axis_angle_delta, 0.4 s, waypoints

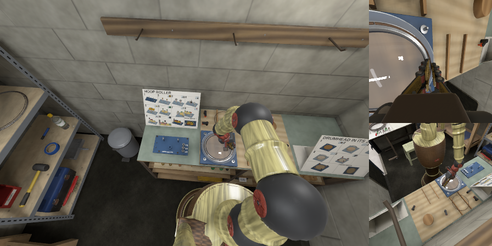R 485 -66 809, 5 -50 -86, 7 -86 50, 5. Base. Camera 44 204 1810, 49 9 -87, 17 -98 0

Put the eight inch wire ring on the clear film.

position: 0.0 0.0 0.0; rotation: 0.96 0.21 -0.17 0.1; gripper: 2.0
base: 0.0 0.0 0.0
